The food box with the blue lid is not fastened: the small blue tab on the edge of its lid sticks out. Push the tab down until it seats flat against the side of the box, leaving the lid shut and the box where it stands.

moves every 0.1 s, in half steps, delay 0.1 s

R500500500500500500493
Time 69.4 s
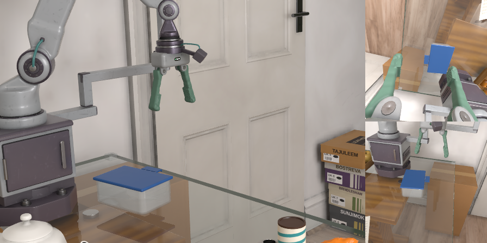C515 R491584607499600500427499432100

R492506502499498502500
R478518503495496505488
R462534505492496510500
R450546506491494514493
R446556507490492517500
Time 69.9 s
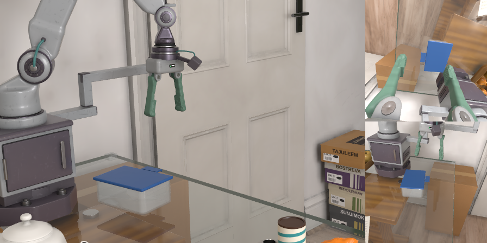C515 R485589607494600496429493430082

R447564509488490517492
R454564507488490517500
R462562505490492517500
R472554503491494513500
R482544502492496510500
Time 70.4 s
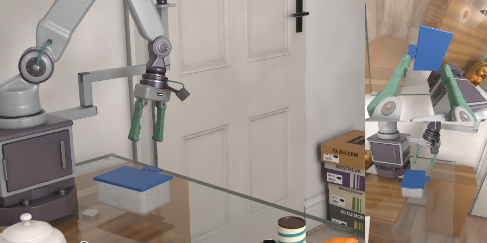C515 R472606609479596484438474426070

R490532500496496507500
R496522499497498505500
R498512500
hold
hold
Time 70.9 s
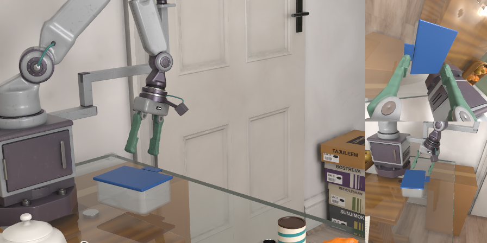C515 R470613609475595480441468426070

R502500500
R500512500
R500526502
R500538502
R500544500
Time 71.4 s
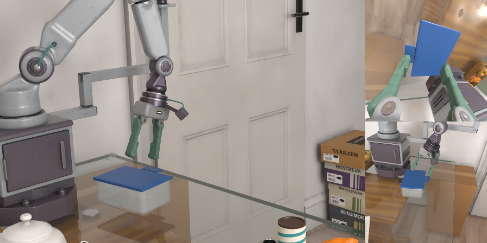C515 R470616609475595480441468426070

R500544500
R500540500
R500532500
R500526500
R502522500
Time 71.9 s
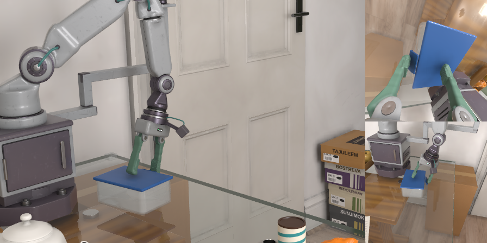C515 R470627609475595480441468426070

R500518500500500500494
R500516498
R497514497503498497488
hold
R502516501
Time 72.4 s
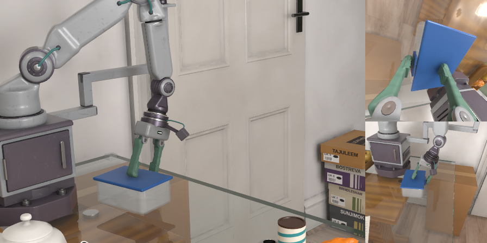C515 R470628608473594477442465427061

R502516500507500496500
R502516500507500496495
hold
hold
R503514503507500496510
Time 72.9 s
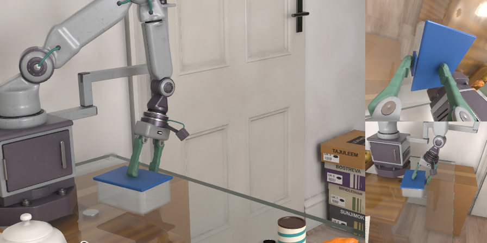C515 R470628608473593477442465427061

R505512505507500496507
R505500505
R505482505505500497516
R503454505
R504428507502500500527
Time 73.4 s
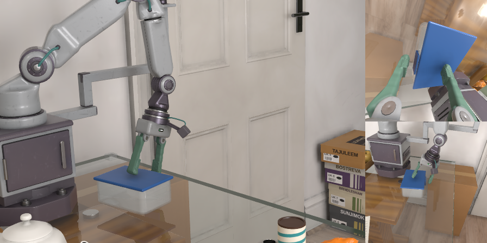C515 R471625609474594479441467426081

R504424507
R503436503
R500456502500500500500
R500474502
R500488500
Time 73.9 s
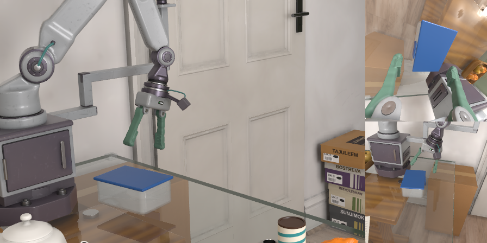C515 R472609611475595479441468425100

hold
hold
hold
hold
hold
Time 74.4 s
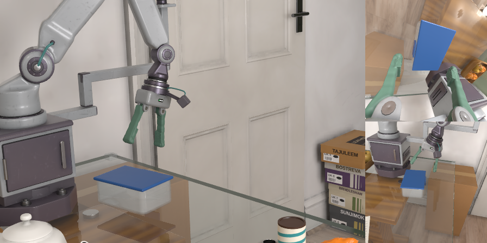C515 R472608611475595479441468425100

hold
hold
hold
hold
hold
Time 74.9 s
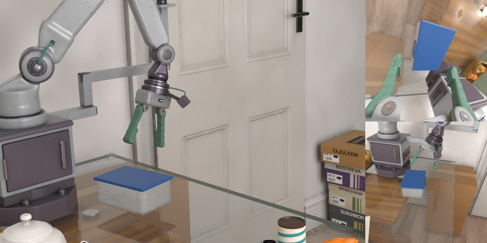C515 R472608611475595479441468425100

hold
hold
hold
hold
hold
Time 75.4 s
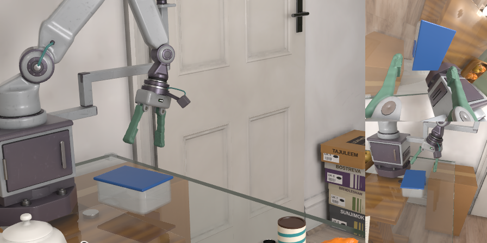C515 R472608611475595479441468425100

done
